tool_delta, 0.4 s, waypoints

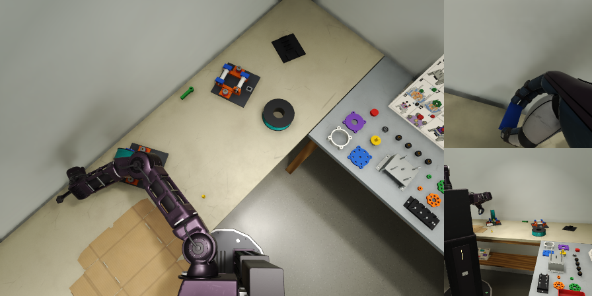R -596 1203 229, -25 96 -14, -49 0 87, 34, tips 12 16 104, 20 62 106, 6 64 105, -8 36 47, -18 36 43. Base. Camera 1305, -1 96 29, 100 1 0

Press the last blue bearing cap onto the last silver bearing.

R494497468515501450485t502516496i499488498m500494498r500499500l500500500 B500500500
